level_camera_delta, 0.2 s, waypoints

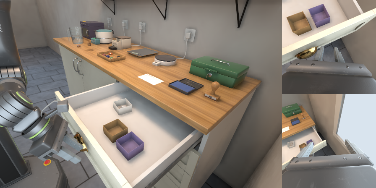R -209 17 89, 81 58 12, 19 -5 -98, 110. L -178 386 297, 53 84 10, 19 0 -98, 34. Camera 465, 2 50 86, 100 -4 0

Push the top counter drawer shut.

R500500499 L516503514500500499500
